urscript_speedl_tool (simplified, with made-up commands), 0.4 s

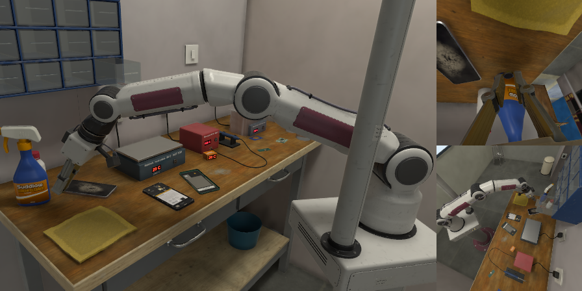R -393 430 748, -53 84 8, -14 0 -99, 17. Camera 1354, 2 37 93, 100 -5 0

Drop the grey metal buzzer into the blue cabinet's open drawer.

speedl(in_tool([-0.090, -0.073, -0.170, 0.12, -0.14, 0.14]), a=5)
rq_move(241)
